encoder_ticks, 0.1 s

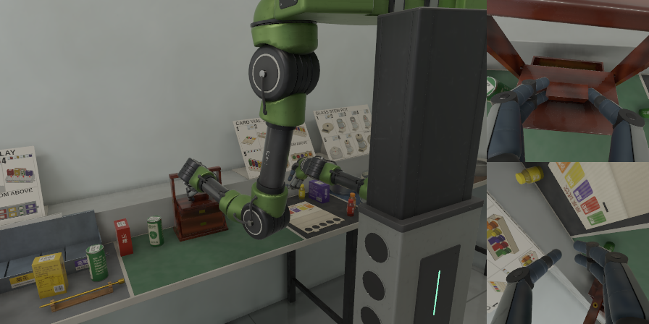R joints -18 -7 105 -61 -34 -98, 609 -128 166, 70 9 -71, -67 42 -61, 18, tips 0 -18 146, 12 17 147, -12 17 147. L joints 17 5 100 53 -79 56, 638 272 179, 74 0 -68, -1 -100 -1, 54, tips 0 35 145, 12 -36 147, -12 -36 147. Torso joints 705. Base. Camera -577 626 664, 88 -39 -27, -42 -91 -4
1848,1973,3240,1352,1666,934,18,0,-18,146,12,17,147,-12,17,147,2245,2106,3191,2648,1148,2684,54,0,35,145,12,-36,147,-12,-36,147,705,0,0,2048

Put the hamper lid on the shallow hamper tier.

1848,1973,3241,1352,1666,935,18,0,-18,146,12,17,147,-12,17,147,2230,2154,3124,2647,1172,2677,39,0,14,140,12,-17,143,-12,-17,143,705,0,0,2048
